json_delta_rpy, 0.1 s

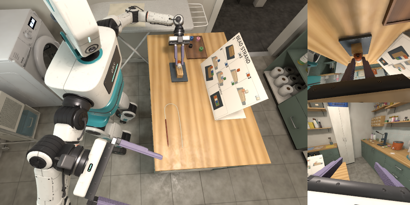R 372 -407 431, 95 -12 -29, -18 -96 -19, 128. L 449 302 73, 17 -79 -58, 98 21 0, 27. Base. Camera 381 -396 891, -6 43 -90, 99 15 1

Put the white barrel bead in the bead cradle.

{"left": {"grip": 0.34}}
